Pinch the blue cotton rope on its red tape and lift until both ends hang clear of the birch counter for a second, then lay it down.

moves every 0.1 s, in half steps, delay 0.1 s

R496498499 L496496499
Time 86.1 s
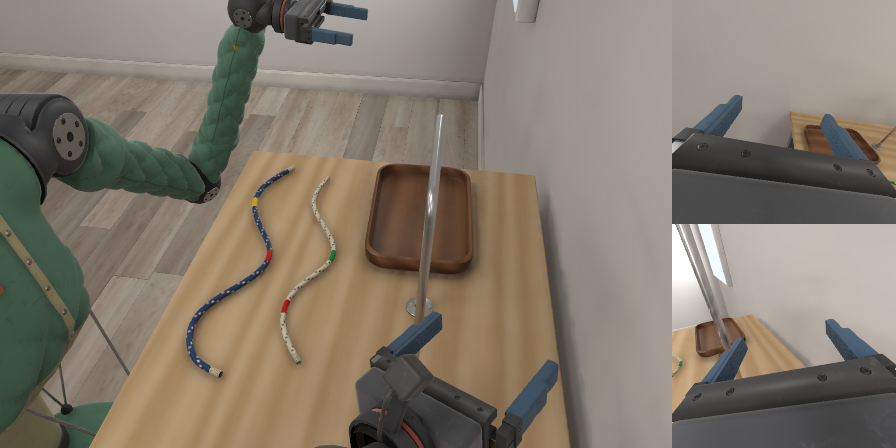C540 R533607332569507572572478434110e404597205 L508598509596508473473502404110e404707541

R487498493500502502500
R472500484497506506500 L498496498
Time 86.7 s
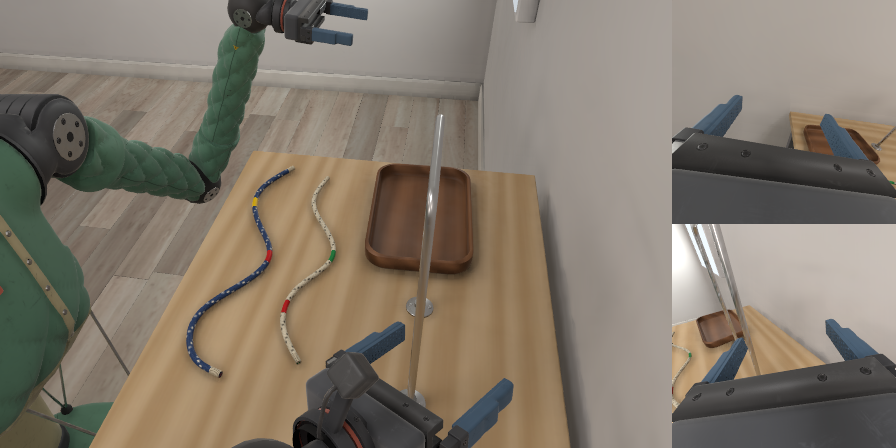C540 R518608329574520564567481428110e391586202 L508598509596508473473502404110e404707541

R404510542482510521500e482436511
R411512556481508523500e504428523
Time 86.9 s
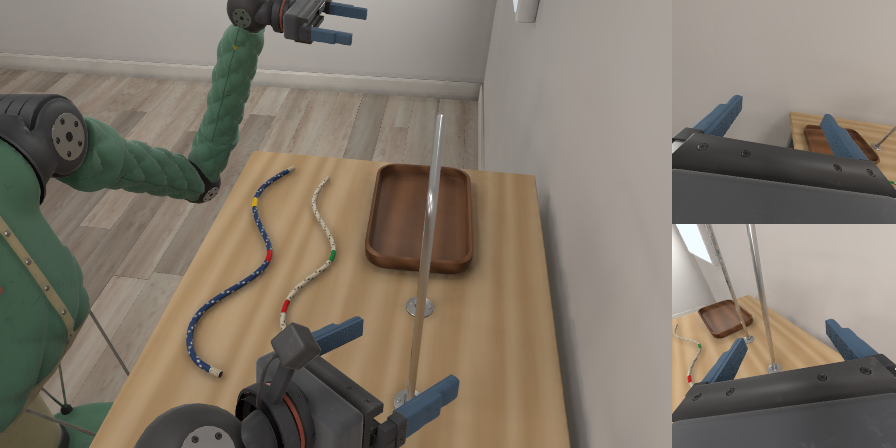C540 R505609335575532558565481427110e388580203 L508598509596508473473502404110e404707541

R417512567481506523500
R422514574479502522489
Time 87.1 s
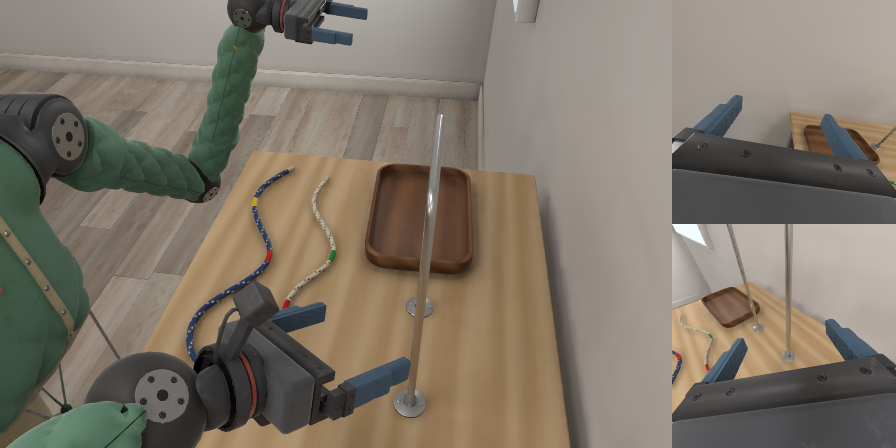C540 R498611340573539555565482426110e389572206 L508598509596508473473502404110e405707541

R425512583477500522500
R430512586477498522477
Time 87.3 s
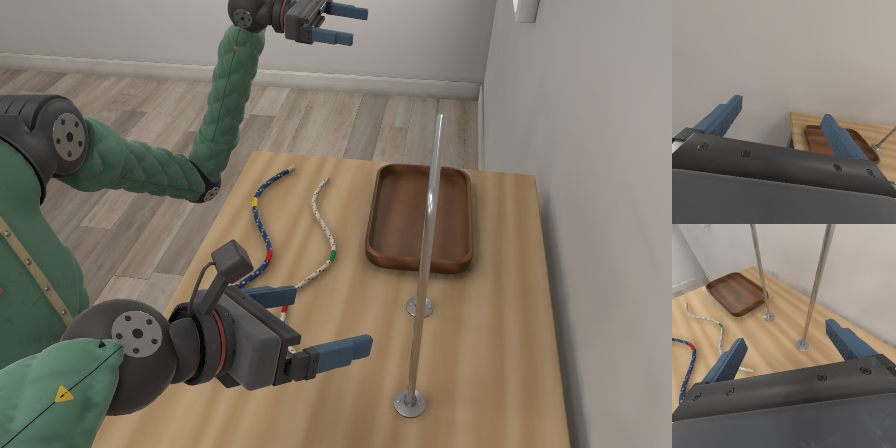C540 R488613352569552550567481428098e394561212 L508598509596508473473502404110e405707541

R436514589477494522500
R439516590477490522489
